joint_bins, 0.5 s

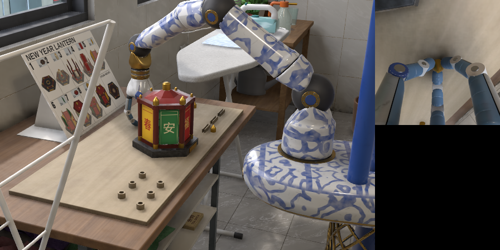R joints 10 48 -19 77 17 58 -12, 584 -197 29, 0 1 -100, 94 -33 0, 12, tips 0 -13 146, 13 7 146, -12 7 146. Torso joints 465. Base. Camera 187 1442 671, 14 -92 -36, -99 -16 3

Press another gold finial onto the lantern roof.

123 116 126 122 124 146 135 22 128 129 127 127 127 126 129 128 127 128 128 128 128
